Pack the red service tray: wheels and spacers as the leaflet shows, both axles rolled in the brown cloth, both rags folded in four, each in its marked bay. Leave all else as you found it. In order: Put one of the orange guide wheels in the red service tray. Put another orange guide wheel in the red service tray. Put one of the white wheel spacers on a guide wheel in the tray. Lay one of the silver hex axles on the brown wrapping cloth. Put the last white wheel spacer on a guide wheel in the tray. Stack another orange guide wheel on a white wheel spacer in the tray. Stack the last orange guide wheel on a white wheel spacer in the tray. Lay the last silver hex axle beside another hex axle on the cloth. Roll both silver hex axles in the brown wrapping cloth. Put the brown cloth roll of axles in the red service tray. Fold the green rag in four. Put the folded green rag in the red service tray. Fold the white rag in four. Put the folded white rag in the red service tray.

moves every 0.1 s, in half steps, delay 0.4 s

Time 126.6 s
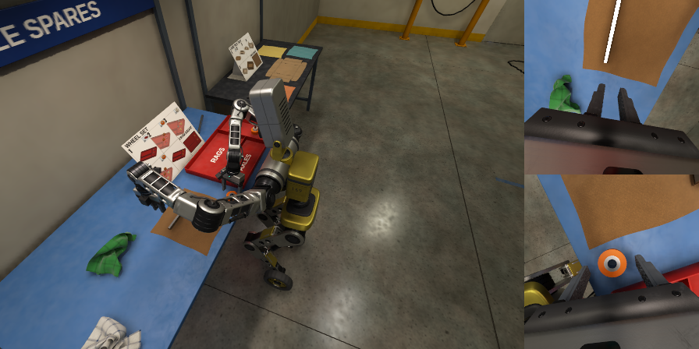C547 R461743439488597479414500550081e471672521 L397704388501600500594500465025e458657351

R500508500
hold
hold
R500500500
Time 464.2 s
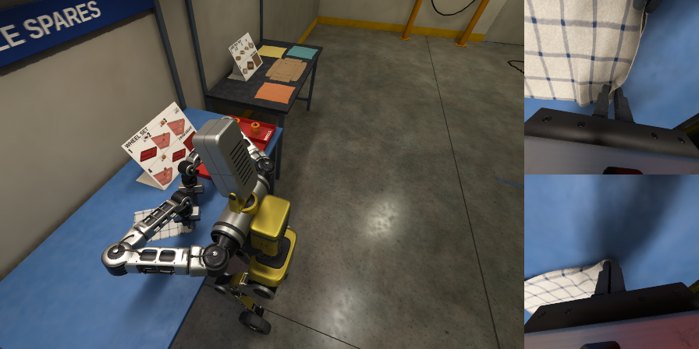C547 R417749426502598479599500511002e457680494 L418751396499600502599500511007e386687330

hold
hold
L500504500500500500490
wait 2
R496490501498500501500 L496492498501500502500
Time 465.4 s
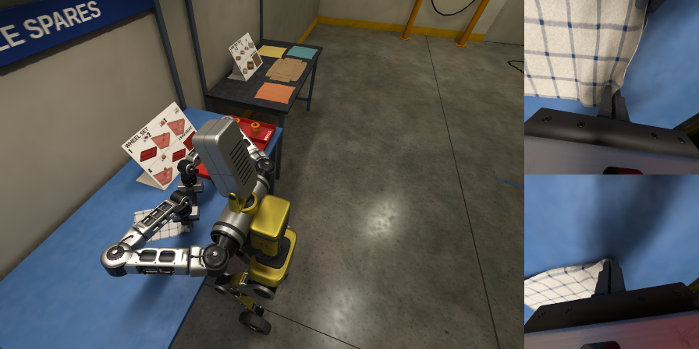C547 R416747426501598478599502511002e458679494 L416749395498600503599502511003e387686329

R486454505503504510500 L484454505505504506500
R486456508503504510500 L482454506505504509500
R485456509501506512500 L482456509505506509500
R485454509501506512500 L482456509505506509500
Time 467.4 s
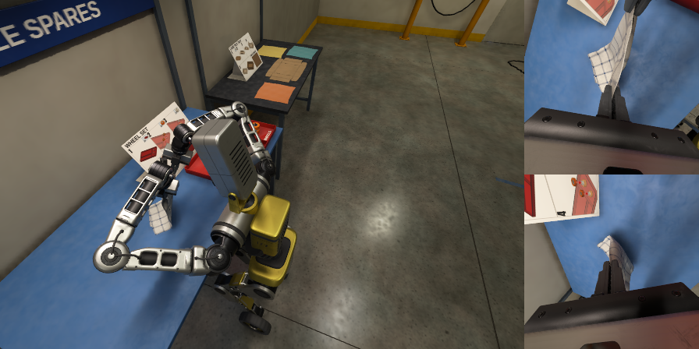C547 R400697434459591491591541495002e470659492 L398699404471592526595531495003e394666323

R500456526504508505500 L497456525505508504500
R500458526504508505500 L495456526505508504500
R501458524504508505500 L494458525506508505500
R501458524505508504500 L494458525506508505500
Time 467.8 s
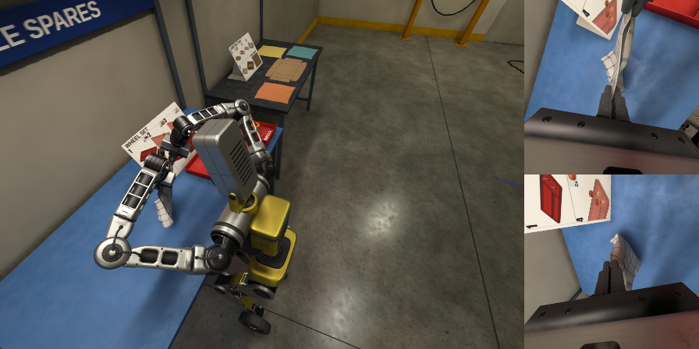C547 R399687439454589496589546492002e473655491 L396690408470590531593535491003e395663325

R500458523505508504500 L496458524505508504500
R500458526504508505500 L497458525505508504500
R500460526504508505500 L496460524507508502500
R500468520502506503500 L496468518505506504500
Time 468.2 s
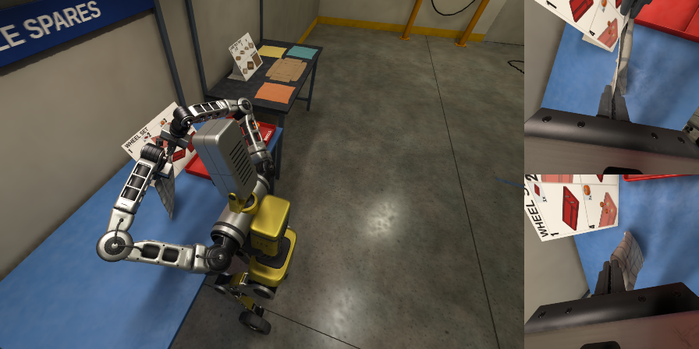C547 R399679443451587500587548488002e476653491 L395682413469588536592537487003e396660329

R499478511503504500500 L497478512504504502500
R499488506503504500500 L498488507
L498496501501502502500
hold
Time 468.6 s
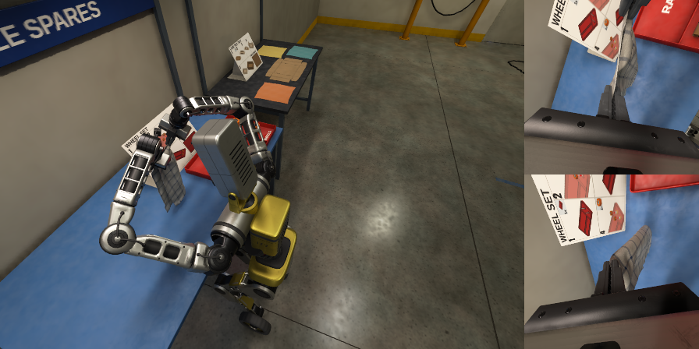C547 R399668449449586506584552484002e478650489 L394671420470585542590540483003e397657333

hold
hold
hold
hold
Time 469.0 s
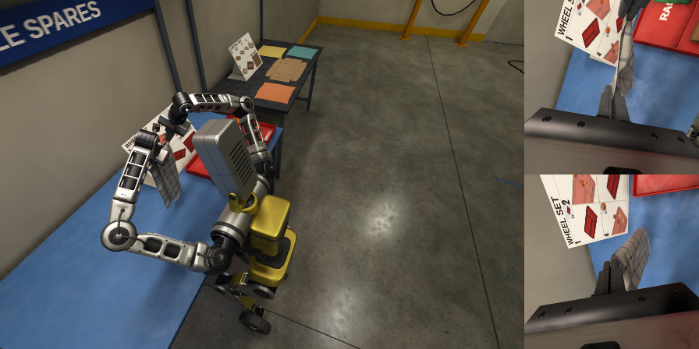C547 R399665451448585509583552483002e478649488 L393668421470584544589542482003e398657335

hold
hold
hold
hold
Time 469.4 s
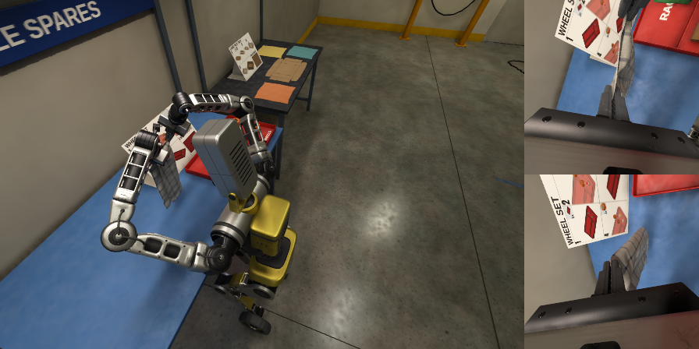C547 R399665451448585509584552483002e478649488 L393668421469584544589542482003e398657334

hold
hold
hold
hold
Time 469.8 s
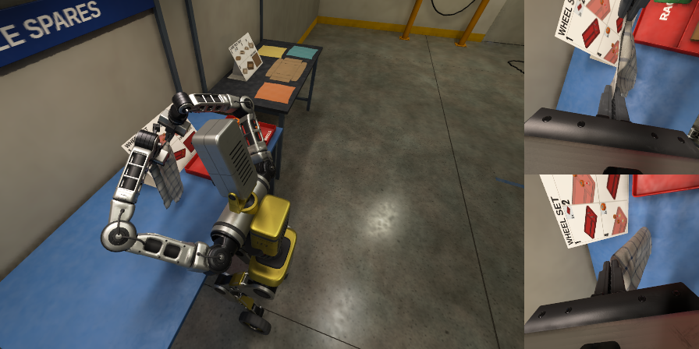C547 R399665451448585509584552483002e478649488 L393668421469584544589542482003e398657334

hold
hold
hold
hold
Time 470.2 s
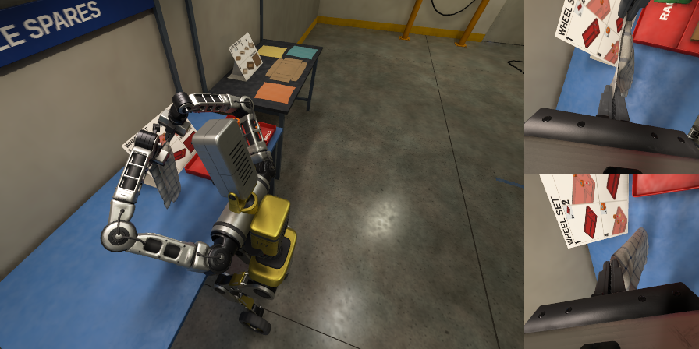C547 R399665451448585509584552483002e478649488 L393668421469584544589542482003e398657334

hold
hold
hold
hold
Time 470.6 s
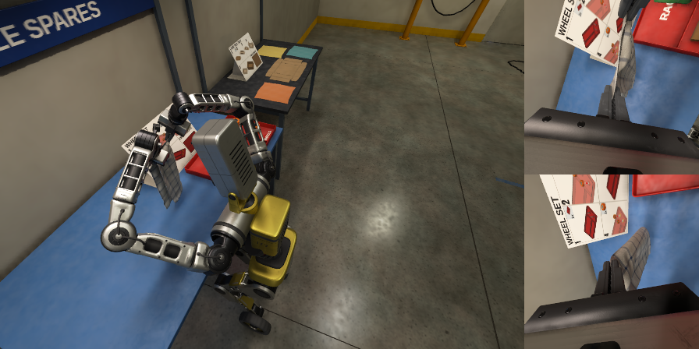C547 R399665451448585509584552483002e478649488 L393668421469584544589542482003e398657334

hold
hold
hold
hold
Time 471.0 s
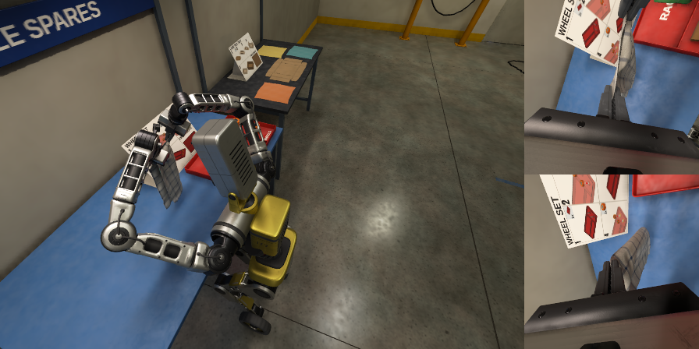C547 R399665451448585509584552483002e478649488 L393668421469584544589542482003e398657334

R505500491500498500500 L508498491499498498500
R510500480500494500500 L514496482499496498500
R511498469500492500500 L518496471500494500500e507490477
R512498463498492501500 L522498463499492498500e507490470
R514500462498492501500 L522500460499490498500
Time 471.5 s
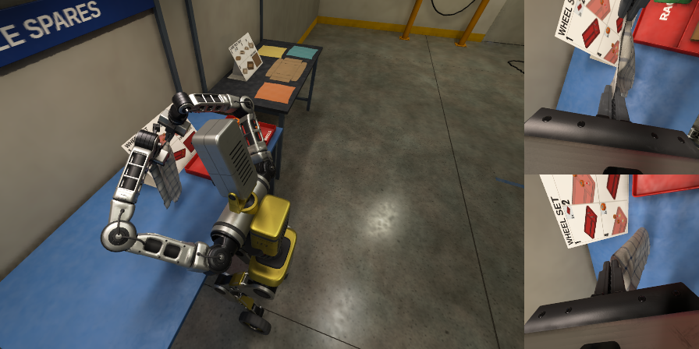C547 R399665451449585508584552483002e478649488 L393668421470584544589542482003e398657334

R514500462500490500500 L522500460499490498500
R514500462500490500500 L522500460500492497500
R512500460500490500500 L522500460500492497500
R514502462500492500500 L524502462499490498500
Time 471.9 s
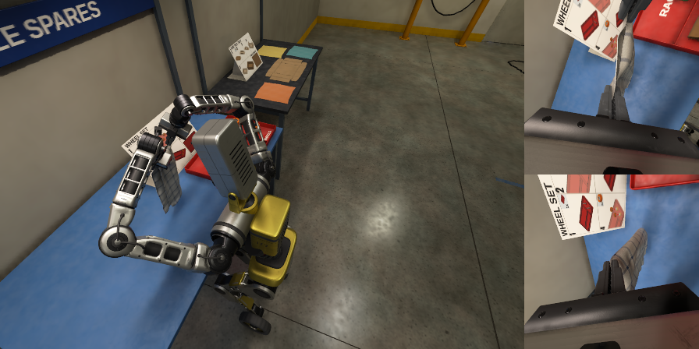C547 R402665444448585505584552487002e478648487 L397668414468585542590541486003e399655330

R515504463500492500500 L522504463499490498500
R513506465500490500500 L523508465499492498500
R513512465499490498500 L523512465499492498500
R514520466499490498500 L523518467496490498500
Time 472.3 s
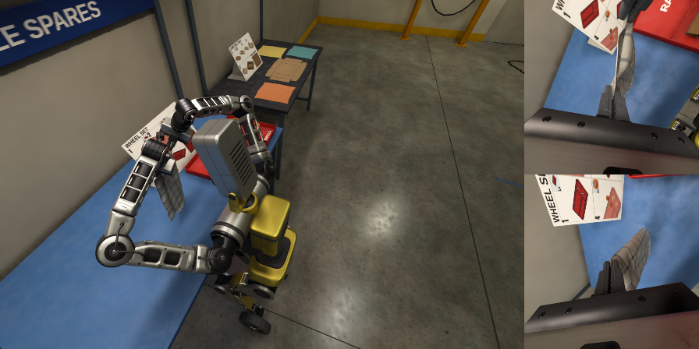C547 R405665435448585501585552494002e477647486 L402668406466585540592539493003e400654323

R514522469499492498500e500498497 L524522469496490498500
R514524472499492498500e499498496 L522524470498490497500
R509524473500490497500e496502498 L518524471499492498500
R503526478499490496500 L510526477499492498500
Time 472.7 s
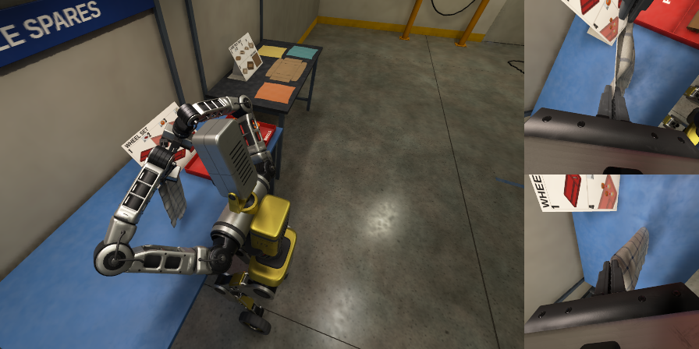C547 R408668428448586498586552499002e476646484 L407670398465586537592539499003e401654318

R494528482498492497500 L502528483498492497500
R483530488498492497500 L493530490496492495500
R474532492499492498500 L484530495498492497500
R469532496499494498500 L476530496496492498500
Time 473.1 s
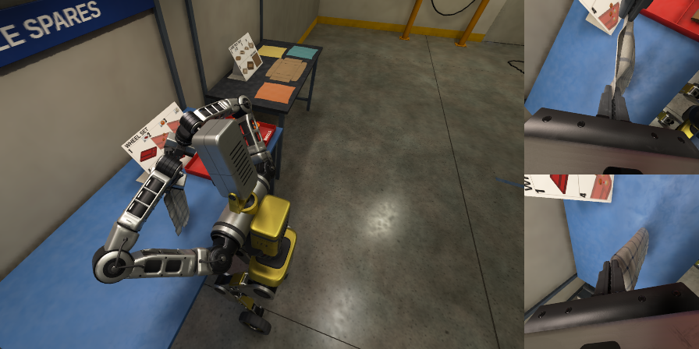C547 R410673421450586494586550505002e475645483 L412675391463587533593538504003e402655314

R469530496499496498500 L474528495496494498500
R468528497497496500500 L470528498498496497500e494514489
R466528496 L469528496498498497500
R466530496 L469526496496498498500
